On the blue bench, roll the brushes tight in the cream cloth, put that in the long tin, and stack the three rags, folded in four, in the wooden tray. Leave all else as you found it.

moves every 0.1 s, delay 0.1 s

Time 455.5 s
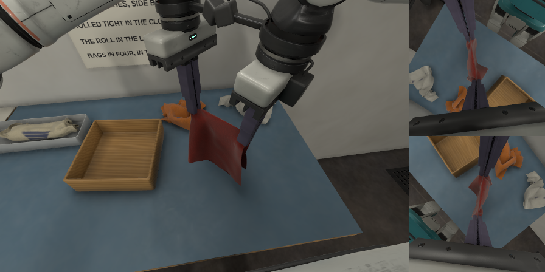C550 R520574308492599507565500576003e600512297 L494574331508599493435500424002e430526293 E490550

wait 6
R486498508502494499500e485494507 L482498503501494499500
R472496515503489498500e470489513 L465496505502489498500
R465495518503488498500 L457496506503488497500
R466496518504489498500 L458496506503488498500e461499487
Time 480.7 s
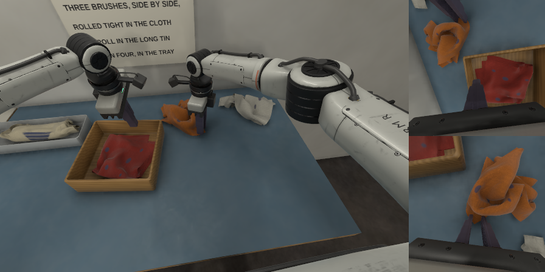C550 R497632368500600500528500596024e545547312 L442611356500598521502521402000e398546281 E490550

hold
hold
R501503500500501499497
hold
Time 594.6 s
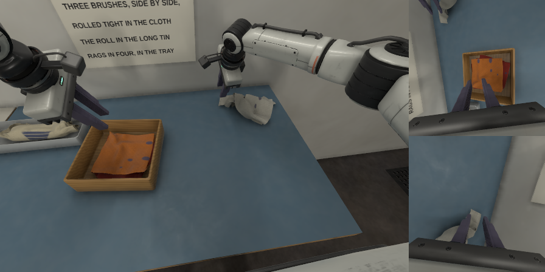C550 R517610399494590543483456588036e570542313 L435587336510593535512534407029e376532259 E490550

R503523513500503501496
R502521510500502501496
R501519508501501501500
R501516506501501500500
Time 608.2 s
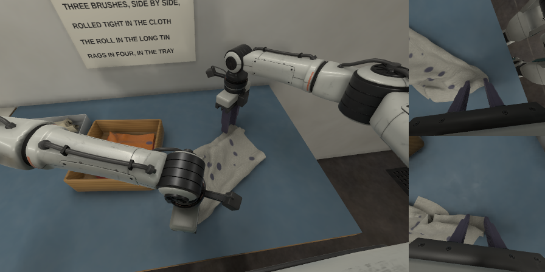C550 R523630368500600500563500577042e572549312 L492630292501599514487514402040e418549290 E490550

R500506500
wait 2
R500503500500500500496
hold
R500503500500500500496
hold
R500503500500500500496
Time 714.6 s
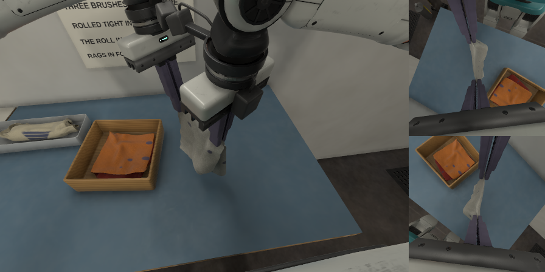C550 R506575311497598518574490567003e581524310 L484575336518598495427510433004e417522289 E490550

R480495524505486497500 L468496512504486497500
R476496526506485497500 L466496513506485497500
R473496528507485497500 L464496515507485496500
R470496529508485496500e474492502 L462496516508486496500
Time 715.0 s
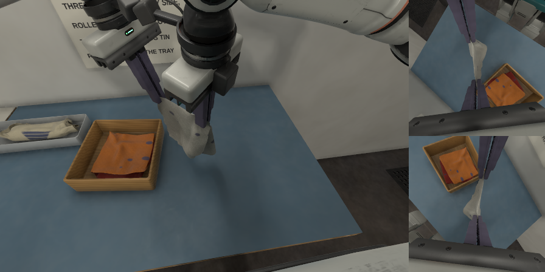C550 R497573322497597524556482581003e573523312 L471573341523597507444519419004e404521283 E490550

R469497530509486496500e472492501 L462497516508486496500
R469498530509487496500e472495500 L463498516508487496500
R470498530509488496500e473497499 L466499516508488497500
R470499531509489497500e475497498 L467499517508489497500
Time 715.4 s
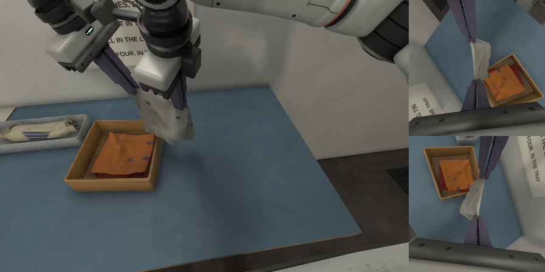C550 R484572335497594534536469588003e560520312 L454572348526594523464532412004e391524275 E490550

R471500531509490498500 L468500518508489498500
R471501532509490498500 L468500520508490498500
R470502534509489499500 L468501522508490499500e490503490
R468504535509489499500 L467503523509489499500e491503491
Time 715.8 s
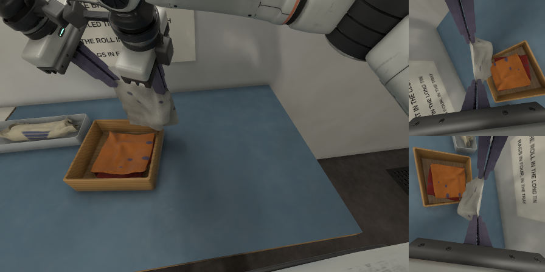C550 R470572351495588546518455588003e546520311 L438571358524588540482545413004e382527267 E490550

R469505535509490500500 L468505523509489499500e492506492
R469505534510490500500 L469506522509490499500e493508493
R473505531509491500500 L472505522508492500500e495508495
R477507528508493501500 L477506520507493500500e497507497
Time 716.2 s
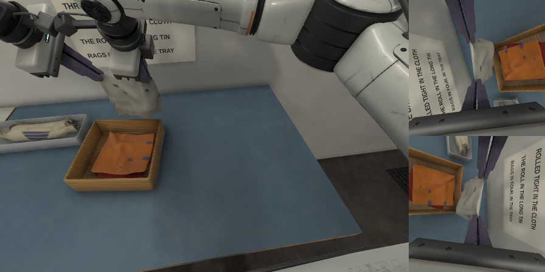C550 R458573365489583555506445584003e538522310 L425573367519583553495555417004e380529264 E490550

R483508523507495501500 L483507517506494500500e498507498
R488509518505496501500 L489509513505496500500e499505499
R494511513503498501500 L494511510504498500500
R498514509502499500500 L498513508
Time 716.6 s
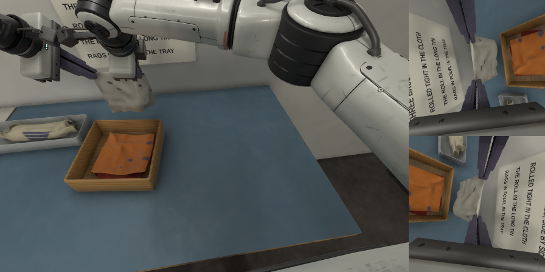C550 R450577375484577561499438578003e532527308 L418577374514577562502562422004e379532264 E490550

R499518506502500500500 L500518506501500500500
R500521504 L501520504501500500500
R500513502 L500513502
hold
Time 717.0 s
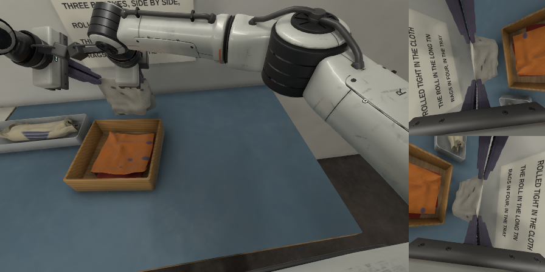C550 R449584378483576563499436577003e531531308 L417584377514576564502564423004e380535265 E490550

hold
R501500500
hold
hold
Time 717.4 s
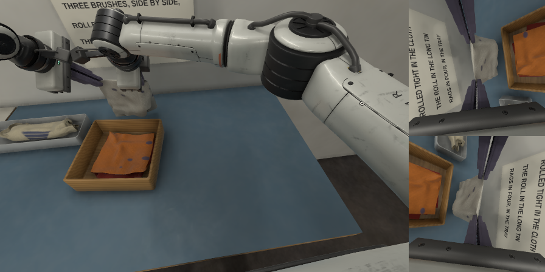C550 R449585378483576563499436577003e531532309 L417585377514576564502564423004e380536265 E490550

hold
hold
hold
hold
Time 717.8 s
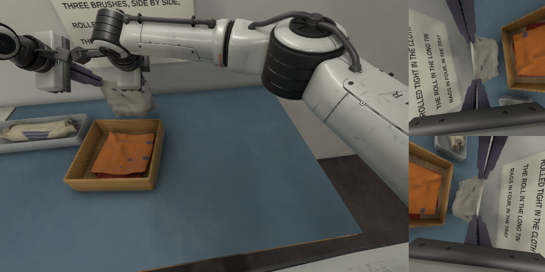C550 R450585378483576563499436577003e531532309 L417585377514576564502564423004e380536265 E490550

hold
hold
hold
hold
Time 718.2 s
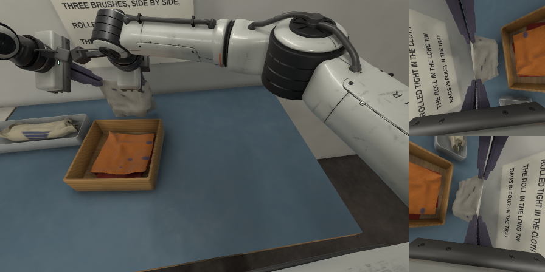C550 R450585378483576563499436577003e531532309 L417585377514576564502564423004e380536265 E490550

R500501500 L500501500
R500506499 L500506499
R500511497 L500512497
R500512496 L500512496
R500510494 L500510494
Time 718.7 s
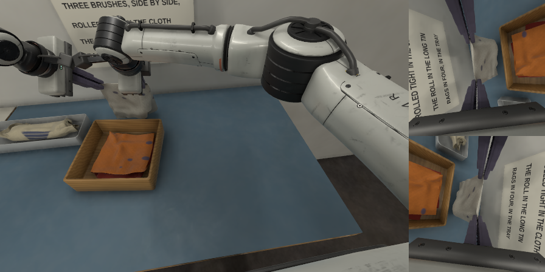C550 R450588377483576563499436577003e531533309 L417589377514576564502564423004e379537264 E490550

R501507490 L500506491
R501504487 L501504487
R500502483e505494501 L501503483
R500502480e506493501 L501502480
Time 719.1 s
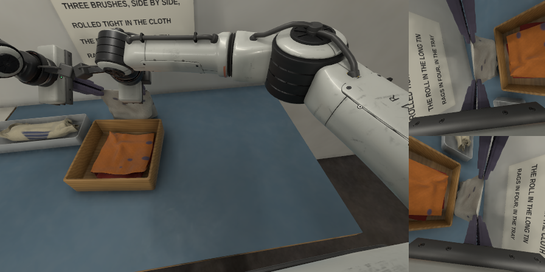C550 R450591371483576563499436577003e533533309 L417591371514576564502564424004e376538260 E490550

R501502479e505499502 L500502479
R501503479e504499501 L501503479
R500504480 L501504480
R500505481 L500505480
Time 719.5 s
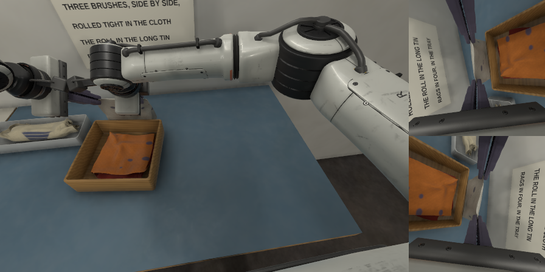C550 R450592363483576563499436576003e535532310 L417592363514576564502564423004e373538254 E490550

R501504481499500500500 L500504481499500500500
R501507481 L501506481e495497489
R501508482499500499500 L501507482499500500500
R500508482499500499500 L500508483499501499500
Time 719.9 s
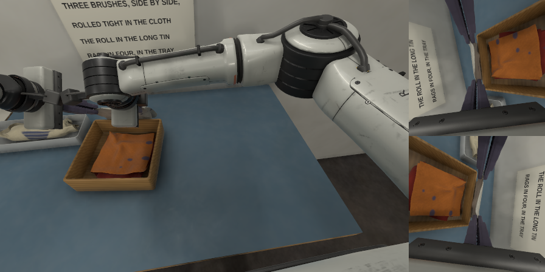C550 R450595355483576563499436577003e536533310 L418595354514576563502564423004e369539248 E490550

R500509483498500500500 L500510483498500499500
R501510484 L501510483498500500500
R501512484499500500500 L501511484
R500513484498500500500 L500513485498500500500
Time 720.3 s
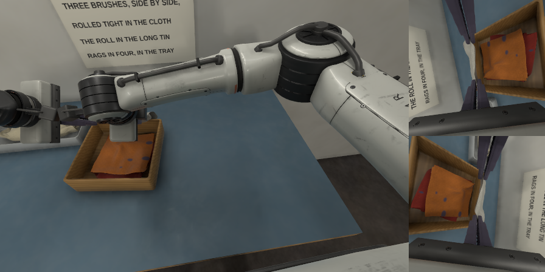C550 R450599347483577561499438578003e536534310 L418599346514577562502562422004e367539243 E490550

R500513484 L500514485
R501513485498500499500 L500513485498500500500
R501513484498500499500 L501513484
R500514483498500500500 L501513483498500500500
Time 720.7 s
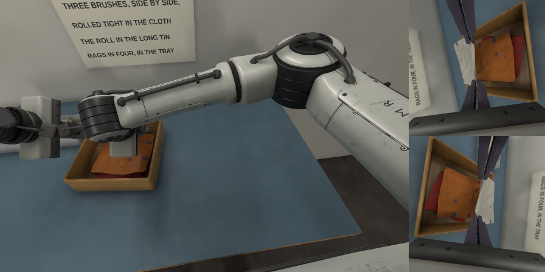C550 R450605340484579559499440580003e535537310 L418605340514579559502560420004e366541239 E490550

R500514483498500500500 L500513483498500500500
R500513484498500500500 L500514484497500500500
R500512485497500500500 L501513485497500499500
R501511486 L501511486497500500500
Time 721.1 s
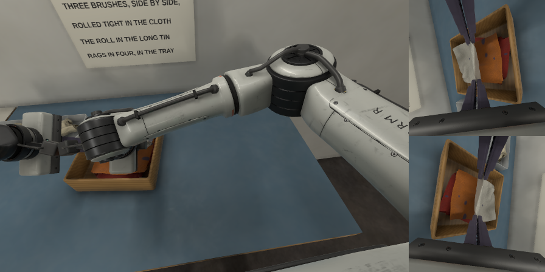C550 R450611333483581556499443582003e534541310 L418611332514581557502557418004e365542235 E490550

R501510488498500500500e498502499 L500510487498500500500
R500510489497500500500 L500509489498500500500
R500509490497499500500 L500509491498500500500
R500508491498499500500 L500509491497500500500
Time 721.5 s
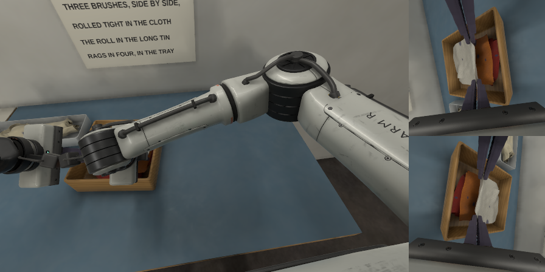C550 R450616328483583553499446584003e533543309 L418616327515583554502554416004e365543232 E490550

R501507492498500500500 L501507491
R500507492497500499500 L501506492498500500500
R500506493 L500506494497499500500
R500505495498500500500 L500506495
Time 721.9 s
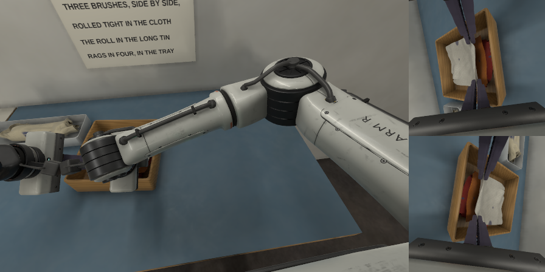C550 R450619324484585550498449586003e533545309 L418619323514585551502551414004e364543231 E490550

R500503497 L500503497499500500500
hold
R500500500
hold
L500500500
R500500500500500500510 L500500500500500500510
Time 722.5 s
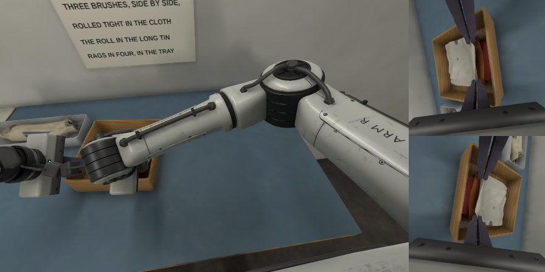C550 R450620323483585549498450587003e533546309 L418620322514586550502550413004e364543231 E490550

R500500502500500500506 L500500502500500500505
R500500503500500500513 L500500503500500499512
R500500503 L500500503
R500500502 L500500502500500500500
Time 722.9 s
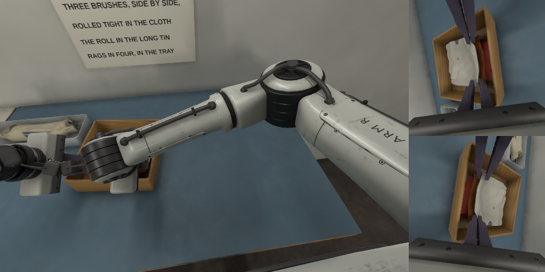C550 R450620324483585549498450587003e533546309 L418620323515585550502550413014e364543231 E490550

hold
hold
hold
hold
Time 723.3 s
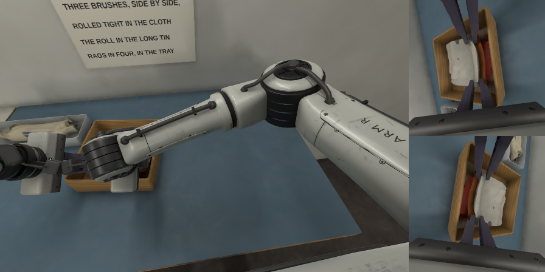C550 R450620324483585549498450587016e533546309 L418620323515586550502550413016e365543232 E490550

R500498499499500500500 L500498499499500500500
R500495497498500500500 L500495497498500500500
R500491495497500500500 L501491495497500500500
R500488494496500500500 L500489493496500500500
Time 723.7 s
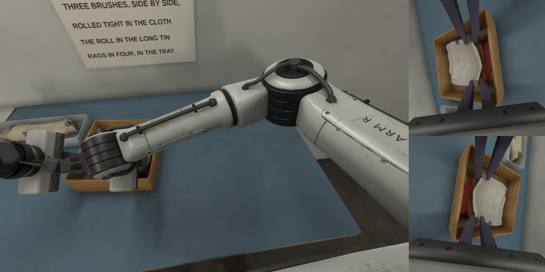C550 R451619323483587547498452588016e533545309 L418619322515587548502548412016e364543232 E490550

R500487494495500500500 L500487494495500500500
R501485495495500500500 L500485495495500500500
R501482496496500499500 L500482496495500500500
R500479497496500499503 L500479497496500500503
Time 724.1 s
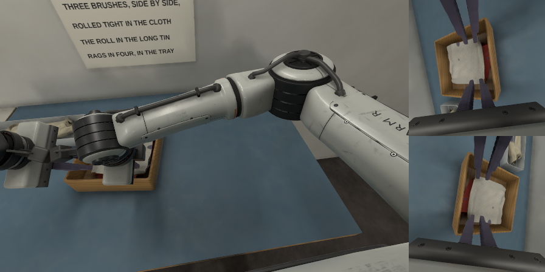C550 R451612321483590541498458591016e535543310 L418612320515590542502542409016e364541232 E490550

R499477498495500500500 L500477499496500500500
R500475499495500500513e503486502 L500475500495500500512
R503476500496500500500e501490502 L498476500495500500500e501489507
R506477501495500500510e508488502 L493477500495500500511e500492503
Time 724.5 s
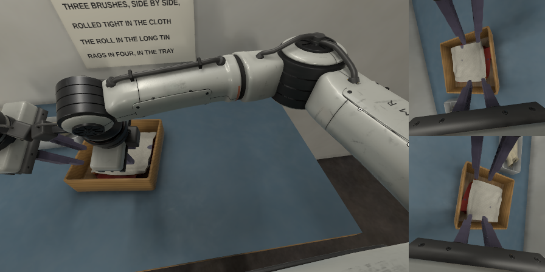C550 R451601320484592535498465594029e535538310 L418601319515592535502535407028e365538234 E490550

R511478502495500500500 L489477500495500499500e502491504
R516477503495500500511 L485478502494500500511
R520478503495500500500 L481478503494500500500
R520480503495500500500 L480480502495500500500
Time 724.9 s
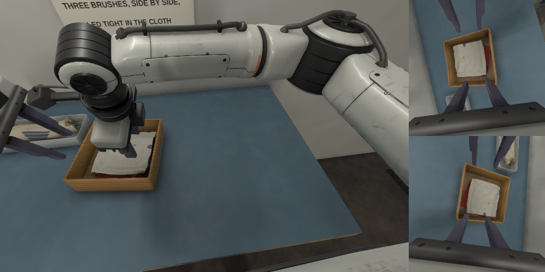C550 R457591321483595527498472596050e541532312 L413591320515595527502527404050e365533236 E490550

R512488502 L487488501497500500500
R504497501499500499500
L499500501
hold
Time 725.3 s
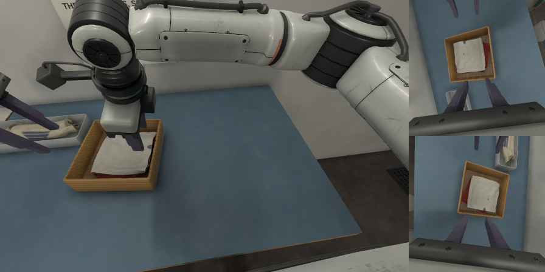C550 R461587321484596524498476597050e546531313 L408587320515596524502524403050e366532237 E490550

R500500500 L500500500
hold
R508497499500503500511 L495498497501503501511
R521493496499506501500 L488493492503509503500
R531490494499508501522 L483489488505512505522
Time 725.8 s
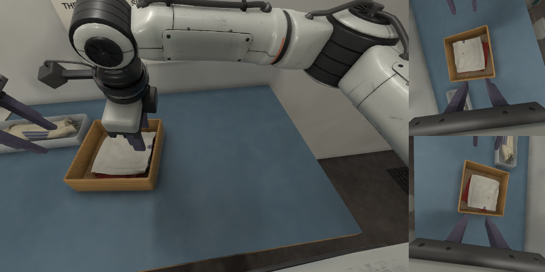C550 R464586321484596524501476597050e547530313 L406586319515596524498525403050e366532236 E490550

R534489493499509501500 L482488487505513506500
R534489493499510500521 L481489487504513506533
R533489493499510500500 L481489488504513506500
R533489493499509501511 L482489487504513506511
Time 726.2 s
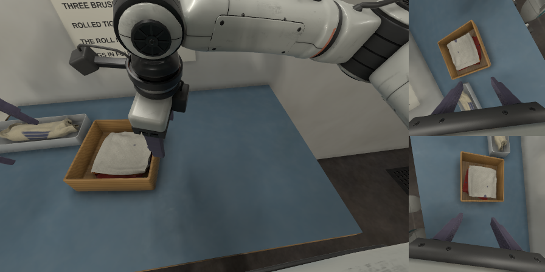C550 R479581318486596525515477596084e559529314 L398581314512595529476531408083e364533227 E490550

R534489493499509501500 L482489487504512506500
R533489494499509500511 L482489488504512506512
R533489494498509500500 L481490487503513506500
R533489493499509500511e527493494 L481490487503513507511
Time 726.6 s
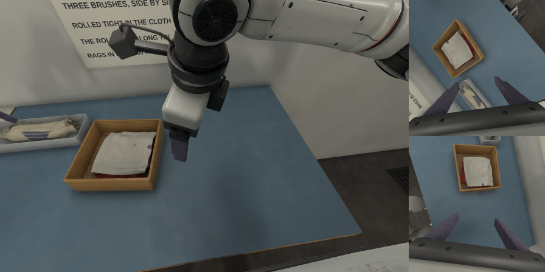C550 R493576315488596526529478593105e572527312 L390576308509594533456534417106e363534218 E490550

R533489493499509500500e527491492 L482489488504512507500
R533489493499510501511 L482489487504512507511
R533489494499510501500e530488487 L481489487503512507500
R525492495499507500500e524485488 L486491491502510505500
